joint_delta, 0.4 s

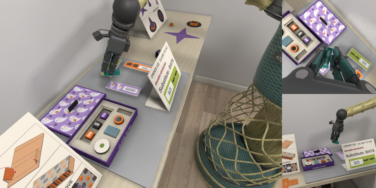R joints 111 36 67 102 83 67 68, 835 -109 178, 40 0 -92, -1 -100 0, 18. Torso joints 596. Base. Camera 760 438 561, -7 -70 -71, -99 12 -2

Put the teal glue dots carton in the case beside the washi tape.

R490410497493485563743482 B500500500
